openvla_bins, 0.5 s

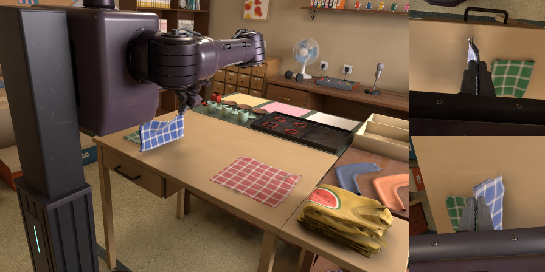R -99 -107 1290, -35 64 69, 66 69 -30, 3. L -234 -56 1132, -14 89 44, -78 -37 51, 3. Base. Camera 1332, 6 -92 -39

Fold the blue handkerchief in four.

115 125 135 134 125 135 0 114 126 134 129 127 129 0 128 128 128
